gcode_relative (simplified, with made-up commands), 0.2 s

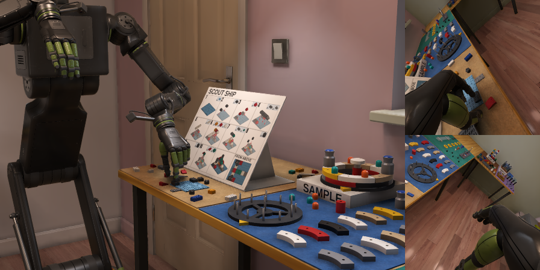R 492 -165 347, 0 0 -100, 100 0 0, 96, tips 15 -12 123, 21 106 124, 4 106 125, -13 107 122, -28 104 102. L 501 143 36, 1 1 -100, -100 5 -1, 16, tips 15 -25 124, 15 -68 125, 6 -44 74, -10 -40 66, -21 -39 60. Base. Camera 1793 -648 416, -81 57 -17, 58 82 -1

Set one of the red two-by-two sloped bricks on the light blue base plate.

T1 G91 G1 X0.3 Y0.1 Z-0.1
T2 G91 G1 X-4.9 Y-2.0 Z3.0 A0.0 B0.0 C2.5 S9.7
T2 M100 (thumb) 0.1 -5.4 -1.5
T2 M100 (index) 0.7 7.1 -1.8
T2 M100 (little) -0.1 0.0 -1.0
